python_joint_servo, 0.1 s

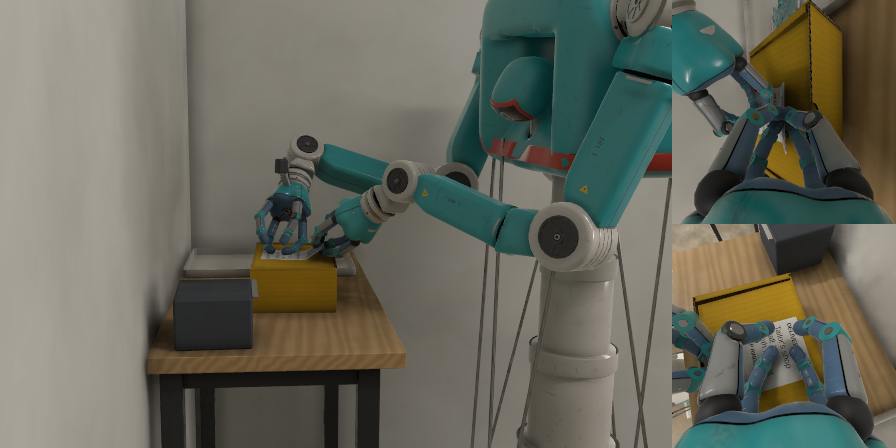R joints 20 -7 13 91 36 -91 68, 495 -131 95, 30 69 -66, 47 -71 -52, 27, tips 0 -23 123, 23 0 123, 0 18 121, -18 0 121. L joints 16 -6 -47 92 -2 -51 78, 417 -124 95, 59 -57 -57, -80 -50 -32, 0, tips 0 5 124, 7 0 123, 0 -8 122, -7 0 123. Torso joints 503. Base. Camera 605 1237 368, -15 -97 -17, -99 15 1
right.servo_j([0.347, -0.120, 0.235, 1.591, 0.632, -1.583, 1.180])
right.gripper.move(0.027)
right.move_thumb(0.000, -0.023, 0.123)
right.move_index(0.023, 0.000, 0.123)
right.move_middle(0.000, 0.018, 0.121)
right.move_ring(-0.018, 0.000, 0.121)
left.servo_j([0.277, -0.097, -0.823, 1.607, -0.040, -0.891, 1.367])
left.gripper.move(0.000)
left.move_thumb(0.000, 0.005, 0.124)
left.move_index(0.007, 0.000, 0.123)
left.move_middle(0.000, -0.008, 0.122)
left.move_ring(-0.007, 0.000, 0.123)
torso.move(0.503)
base.move(0.000, 0.000, 0.000)

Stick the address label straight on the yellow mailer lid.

right.servo_j([0.342, -0.120, 0.238, 1.567, 0.632, -1.566, 1.164])
right.gripper.move(0.035)
right.move_index(0.022, 0.000, 0.124)
right.move_middle(0.000, 0.026, 0.124)
right.move_ring(-0.026, 0.000, 0.125)
left.servo_j([0.278, -0.096, -0.822, 1.610, -0.038, -0.894, 1.366])
left.move_thumb(0.001, -0.013, 0.113)
left.move_index(-0.010, 0.002, 0.112)
left.move_middle(0.003, 0.004, 0.117)
left.move_ring(0.010, 0.000, 0.112)
